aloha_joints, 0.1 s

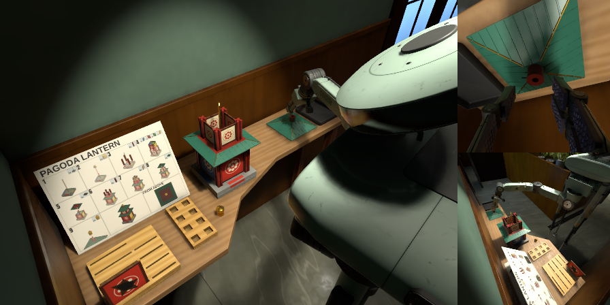R joints 82 91 -88 57 87 -63 6, 725 -593 107, 42 -24 -88, 50 87 0, 48. Torso joints 599. Base. Camera 56 422 889, 56 -50 -66, -69 -73 -4
[1.431, 1.583, -1.543, 0.997, 1.520, -1.104, 0.098, 0.40, 0.599, 0.000, 0.000, 0.000]

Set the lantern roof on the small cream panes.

[1.427, 1.579, -1.544, 0.993, 1.516, -1.100, 0.097, 0.40, 0.599, 0.000, 0.000, 0.000]
